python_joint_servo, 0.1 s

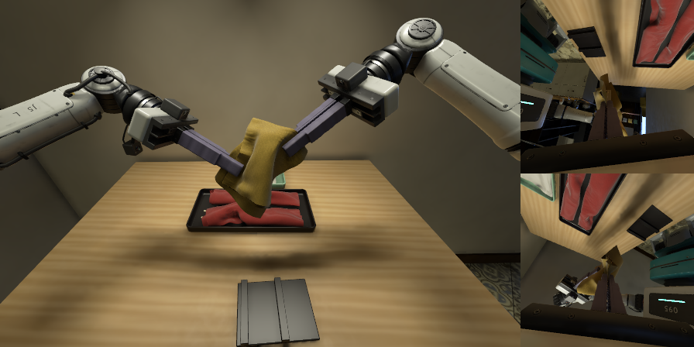R joints 92 33 -64 71 135 -92 -67, 475 -50 293, -29 78 -56, -91 -41 -10, 3. L joints 92 42 -78 82 -34 76 132, 468 45 254, -24 -85 -46, 95 -12 -28, 3. Torso joints 315. Base. Head 0 34. Camera 158 0 452, 82 0 -57, 0 -100 0
right.servo_j([1.606, 0.577, -1.114, 1.235, 2.357, -1.612, -1.162])
right.gripper.move(0.003)
left.servo_j([1.607, 0.736, -1.355, 1.423, -0.591, 1.333, 2.309])
left.gripper.move(0.003)
torso.move(0.315)
base.move(0.000, 0.000, 0.000)
head.move(0.000, 0.601)

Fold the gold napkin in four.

right.servo_j([1.563, 0.606, -1.099, 1.262, 2.374, -1.569, -1.157])
right.gripper.move(0.006)
left.servo_j([1.679, 0.703, -1.384, 1.395, -0.646, 1.376, 2.359])
left.gripper.move(0.000)
head.move(0.001, 0.603)
